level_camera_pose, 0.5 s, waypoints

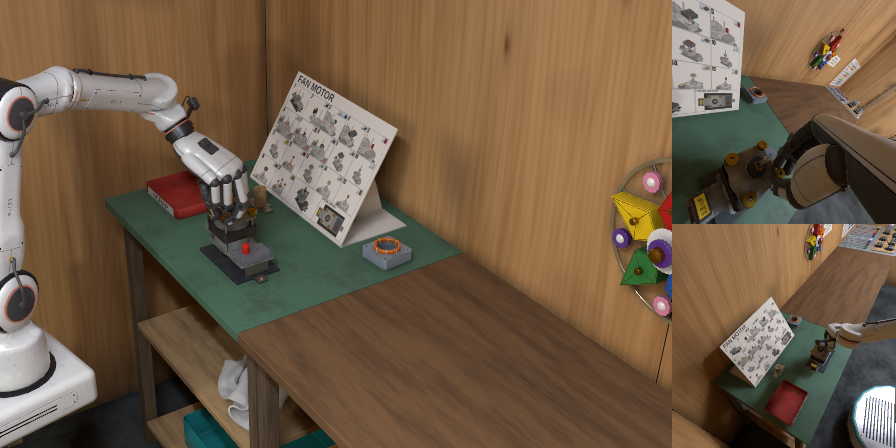R -224 1084 1953, 4 100 -1, 90 -4 -44, 14, tips 22 48 177, 34 84 178, 9 83 179, -14 58 94, -31 55 84. Camera 1217, 1 49 87, 100 -2 0
R444771738504600499590496456014t500500500i500500500m500500500r500500500l500500500

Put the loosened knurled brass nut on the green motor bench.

R444771738504600499590496456000t500514496i499493498m499494496r500500496l501501496
